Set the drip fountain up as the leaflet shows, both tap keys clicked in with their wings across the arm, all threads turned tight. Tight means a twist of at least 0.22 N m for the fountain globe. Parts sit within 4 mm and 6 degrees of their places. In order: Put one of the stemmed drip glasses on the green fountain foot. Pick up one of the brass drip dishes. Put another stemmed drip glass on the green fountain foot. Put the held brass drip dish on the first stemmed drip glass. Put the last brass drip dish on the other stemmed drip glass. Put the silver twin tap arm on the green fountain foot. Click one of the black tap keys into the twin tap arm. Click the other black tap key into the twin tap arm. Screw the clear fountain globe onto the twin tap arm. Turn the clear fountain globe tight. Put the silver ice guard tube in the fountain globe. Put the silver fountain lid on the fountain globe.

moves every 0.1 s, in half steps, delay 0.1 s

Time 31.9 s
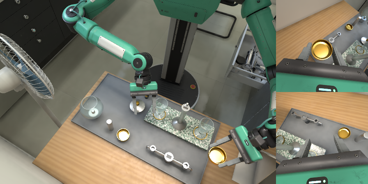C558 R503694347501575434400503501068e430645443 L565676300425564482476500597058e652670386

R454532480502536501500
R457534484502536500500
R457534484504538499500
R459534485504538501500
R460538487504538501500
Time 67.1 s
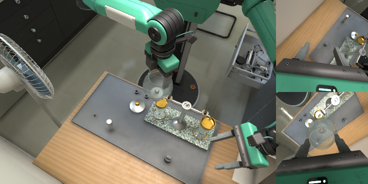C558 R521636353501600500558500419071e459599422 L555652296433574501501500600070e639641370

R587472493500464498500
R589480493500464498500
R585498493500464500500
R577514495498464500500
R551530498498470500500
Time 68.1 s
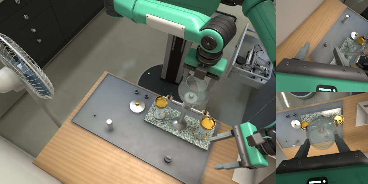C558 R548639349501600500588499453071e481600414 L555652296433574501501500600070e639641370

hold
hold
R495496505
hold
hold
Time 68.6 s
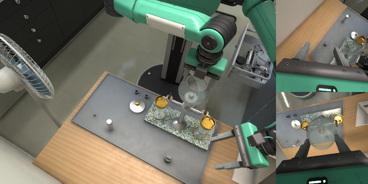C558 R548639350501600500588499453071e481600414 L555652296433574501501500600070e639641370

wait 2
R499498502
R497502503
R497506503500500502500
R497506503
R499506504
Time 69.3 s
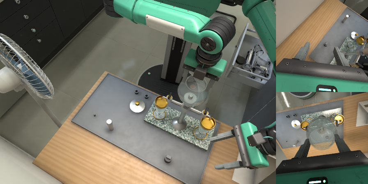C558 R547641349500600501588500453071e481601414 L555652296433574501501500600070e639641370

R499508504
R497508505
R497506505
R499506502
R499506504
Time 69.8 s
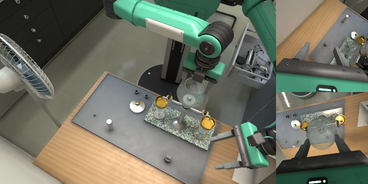C558 R547644349500600501588500453071e481603414 L555652296433574501501500600070e639641370

R499496504
hold
hold
hold
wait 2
R499496502500504500500
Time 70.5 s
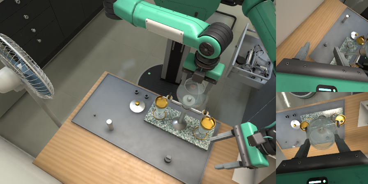C558 R547645349500600501588500453071e480603414 L555652296433574501501500600070e639641370

R499496502500526500500
R499496502500552500500
R499496502500574500500
R500496502500592502500
R500496502500600502500
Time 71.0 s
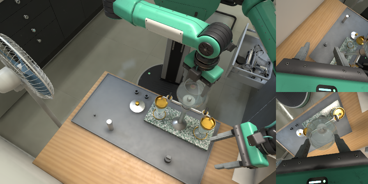C558 R547645350500600500550500414071e480602414 L555651296433574501501500600070e639641370

R500496502502600501500
R500496502502600500500
R500496502502600500500
R500496500502600500500
R502496500502600500500
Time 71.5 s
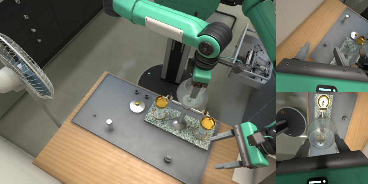C558 R547645350500600501458501409071e480601414 L555651296433574501501500600070e639641370

R502496501500600500500
R502496500500600500500
R500496498500602500500
R500496498498600500500
R500496498499600502500
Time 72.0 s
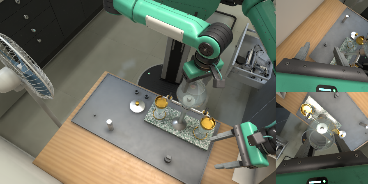C558 R547645350501600502402501483071e481599415 L555651296433574501501500600070e639641370

R500496498499600502500
R500496500499600502500
R498496499499600502500
R498496499499600502500
R498498499500600502500
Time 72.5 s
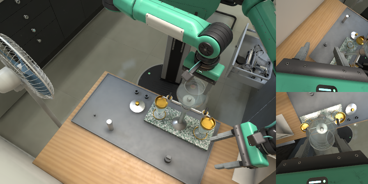C558 R548645350501600501429500571071e481596415 L555651296433574501501500600070e639641370

R498498500500602502500
R498498500501602504500
R496498501503600503500
R496498501502596501500
R496498501502580500500
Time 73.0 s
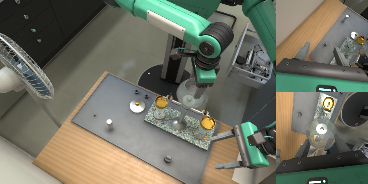C558 R548645350500600500517500599071e481592416 L555652296433574501501500600070e639641370

R496496501502558500500
R496496501502530500500
R497496503502510500500
hold
hold
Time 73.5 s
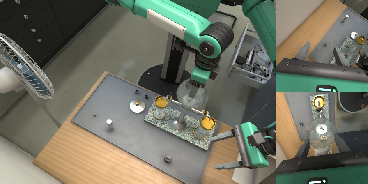C558 R548645350500600500543500590071e482591416 L555652296433574501501500600070e639641370

R499496504500500500500
hold
hold
hold
R497498503500500500510
R497498503500500500509
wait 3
R499498504
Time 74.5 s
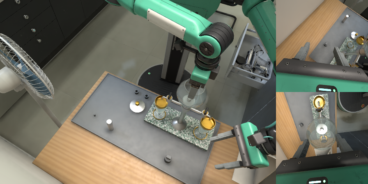C558 R547645349500600501543500590080e482591416 L555652296433574501501500600070e639641370

R501498504500498500500
R499498504500478500500
R497500503500452498500
R497500503500426498500
R499498502500406500500
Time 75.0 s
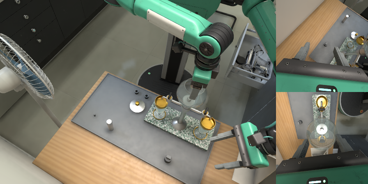C558 R547645349500600501518499598080e481593416 L555652296433574501501500600070e639641370

R499498504500398500500
R499498504500394498500
R499498502500394498500
R499498502500396498500
R499498504500396498500
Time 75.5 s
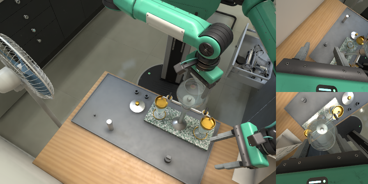C558 R547645349500600501428499569080e481596415 L555652296433574501501500600070e639641370

R499498504500394498500
R497498503498396499500
R499498502498396499500
R499498504500394500500
R499498504500396500500
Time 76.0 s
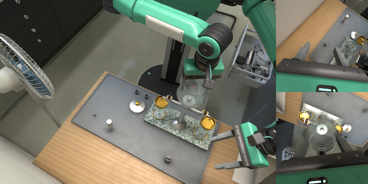C558 R547645349500600501403500475080e481599415 L555652296433574501501500600070e639641370

R499498504500396498500
R499498504500396498500
R497498503500396498500
R499498502500396498500
R499498504500394498500
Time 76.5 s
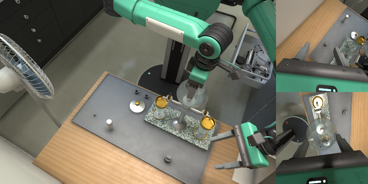C558 R547645349500600501470501405080e481601414 L555652296433574501501500600070e639641370

R499498504500394498500
R499498502500396500500
R499498502500396500500
R499498504500396498500
R499498504500396498500
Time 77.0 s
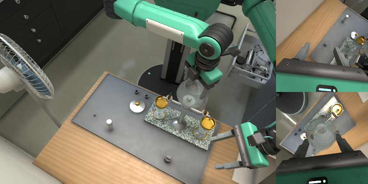C558 R547645349500600501565501424080e481603414 L555652296433574501501500600070e639641370

R497498505500396498500
R499498504500396498500
R499498502500396498500
R499498502500396500500
R499498504498412500500
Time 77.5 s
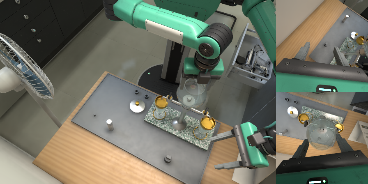C558 R547645349501600501599499514080e481604413 L555652296433574501501500600070e639641370

R499498504500436498500
R499498502500464500500
hold
R499496504
hold
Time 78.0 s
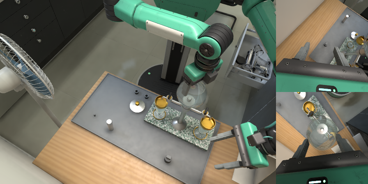C558 R547645349500600501585500553080e481605413 L555652296433574501501500600070e639641370

hold
hold
R499498502500500498482
hold
hold
hold
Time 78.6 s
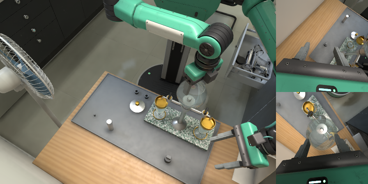C558 R548645350500600501585499553072e481605413 L555651296433574501501500600070e639641370

R497498503500510500500
R497498503500536500500
R497498503500562502500
R497500503500584502500
R497500503500600502500
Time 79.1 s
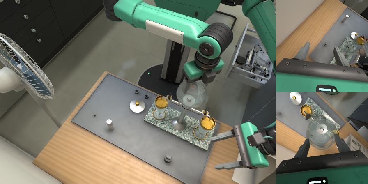C558 R548645349501600501598499521072e481604414 L555652296433574501501500600070e639641370

R497500503500604502500
R497500503500604502500
R499500502501604504500
R499498502501606504500
R499498502501604504500
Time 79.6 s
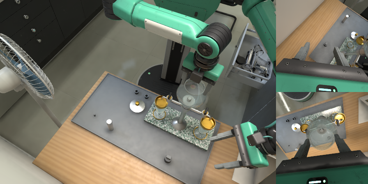C558 R547645350501600501570499428072e480603414 L555651296433574501501500600070e639641370

R499498502503604503500
R500498502503604503500
R500498502502604501500
R500498502502604501500
R500498500502604501500
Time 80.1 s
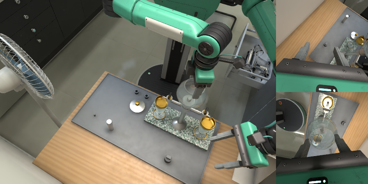C558 R547645350500600500476500403072e480601414 L555651296433574501501500600070e639641370

R500498500502604500500
R500498500500604500500
R500498500500604500500
R500498500500606500500
R500498498500606500500
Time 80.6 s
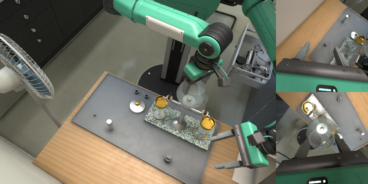C558 R547645350500600501405500468072e481599415 L555651296433574501501500600070e639641370

R500498498498604500500
R498498499499604502500
R498498499499604502500
R498498499499604504500
R498498499501604504500
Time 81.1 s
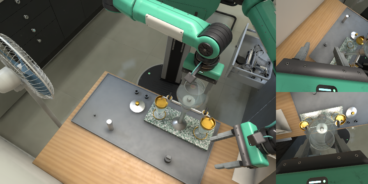C558 R548645350501600501423500564072e480596415 L555651296433574501501500600070e639641370

R496500501501606504500
R496500501501604504500
R496498501503604503500
R496498501502596501500
R496498501502576501500
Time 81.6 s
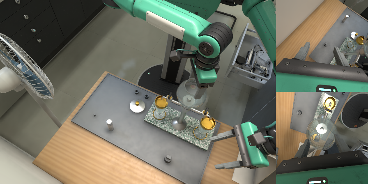C558 R548645350501600500512500599072e481593416 L555651296433574501501500600070e639641370

R496498501502550501500
R497498503502524501500
hold
R497498503502500500500
hold
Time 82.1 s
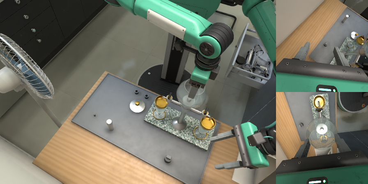C558 R548645350500600500543500590072e482592416 L555651296433574501501500600070e639641370

R497498503502500500510
R497498503502500500508
hold
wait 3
R499498504502488500500
R499498504500464498500
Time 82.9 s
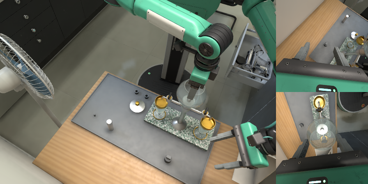C558 R547645349500600501542499591080e482592416 L555652296433574501501500600070e639641370

R499498504500438498500
R499498504500414500500
R499498504500400500500
R499498502500396498500
R499498502500396498500
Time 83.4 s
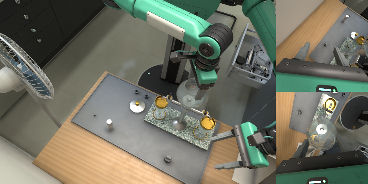C558 R547645349500600501470499595080e481595415 L555652296433574501501500600070e639641370

R499498504500396498500
R499498504500396498500
R499498502500396498500
R497498503498394499500
R499498504498394499500
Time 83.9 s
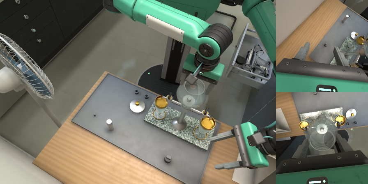C558 R547645349500600501403500525080e481598415 L555652296433574501501500600070e639641370

R499498504500396498500
R499498502500396500500
R499498502500394500500
R499498504500394498500
R499498504500396498500
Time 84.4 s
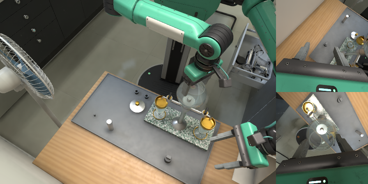C558 R548645349500600501428501431080e481601414 L555652296433574501501500600070e639641370

R497498505500396498500
R499498504500394498500
R499498502500394498500
R499498502500396498500
R499498504500396498500
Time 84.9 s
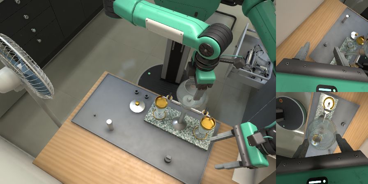C558 R547645349500600501521501402080e480603414 L555652296433574501501500600070e639641370

R499498504500396500500
R499498502500396500500
R499498504500394498500
R499498504500396498500
R497498503500396498500
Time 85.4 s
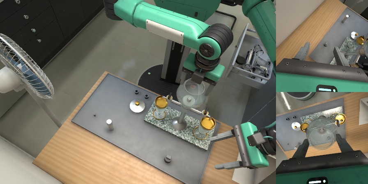C558 R548645349500600501594500465080e481604414 L555652296433574501501500600070e639641370

R499498502500394498500
R499498504500402498500
R499498504498424500500
R499498502498450500500
R499498504500476500500
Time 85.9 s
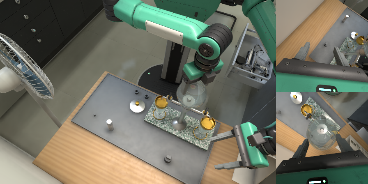C558 R547645349500600501588500548080e481605413 L555652296433574501501500600070e639641370

R499498504
hold
hold
R499498504500500500482
hold
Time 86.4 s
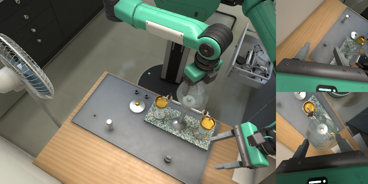C558 R547645349500600501584499554074e481605413 L555652296433574501501500600070e639641370

hold
R497498503
R497498503500510500500
R497498503500536500500
R497498503500562500500
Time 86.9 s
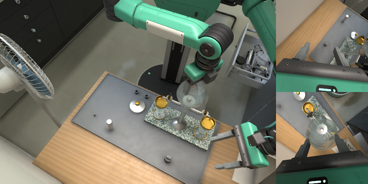C558 R548645350500600501590500543071e481605413 L555652296433574501501500600070e639641370

R497498503500586500500
R497498503500600500500
R497498503500606500500
R499498502500606502500
R499498502500606502500
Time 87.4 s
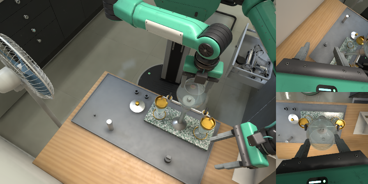C558 R547645350501600501588500453071e480604414 L555651296433574501501500600070e639641370

R499498502500606502500
R499498502501606504500
R499498502501604504500
R499498502501604504500
R500498502503606503500
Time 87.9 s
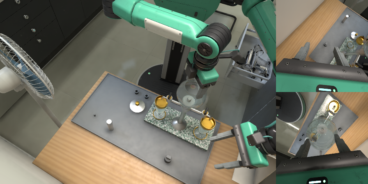C558 R547645350501600500507500400071e480602414 L555651296433574501501500600070e639641370

R500498500502606501500
R500498500502606501500
R500498500502604501500
R500498502502606500500
R500498502502606500500
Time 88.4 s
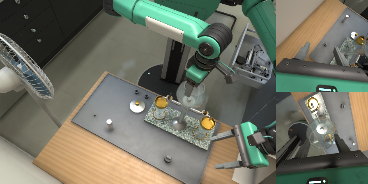C558 R547645350500600500419500441071e480600414 L555651296433574501501500600070e639641370

R500498500500606500500
R500498500500604500500
R500498498500606500500
R498498499500606500500
R498498500500606502500
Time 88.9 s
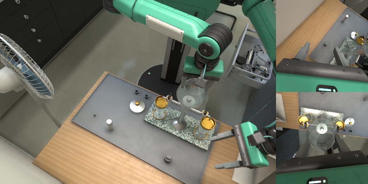C558 R547645350501600501407500538071e481598415 L555651296433574501501500600070e639641370

R498498500500604502500
R498498499500606502500
R496498499501606504500
R496498501501604504500
R496498501503604503500
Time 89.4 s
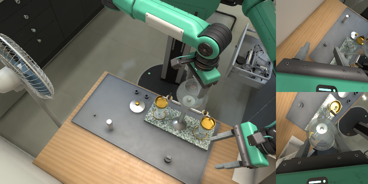C558 R548645350501600500483500598071e480595416 L555651296433574501501500600070e639641370

R496498501503598503500
R497498503503578503500
R497498503502552501500
R496498501502524501500
hold
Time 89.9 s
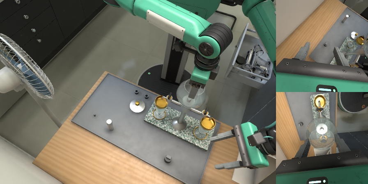C558 R548645350500600500542500591071e481592416 L555652296433574501501500600070e639641370

R497498503
R497498503502500500500
hold
R497498503502500500510
hold
hold
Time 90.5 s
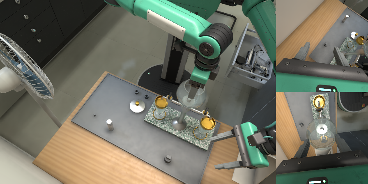C558 R547645349500600500543500590081e481592416 L555652296433574501501500600070e639641370

hold
R499498504500490500500
R499498504500468500500
R499498504500444500500
R499498502500422498500
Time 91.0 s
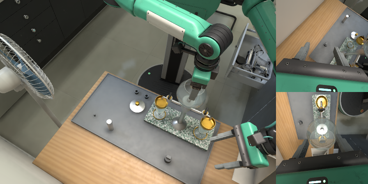C558 R547645349500600501520499598081e481593416 L555652296433574501501500600070e639641370

R499498502500408498500
R497498505500404498500
R499498504500404498500
R499498504500404500500
R499498502500404500500
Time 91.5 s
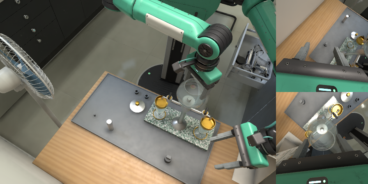C558 R547646349500600501435499576081e481596415 L555652296433574501501500600070e639641370

R499498502500402498500
R499498504500404498500
R497498505498404499500
R499498504498404499500
R499498502500404498500
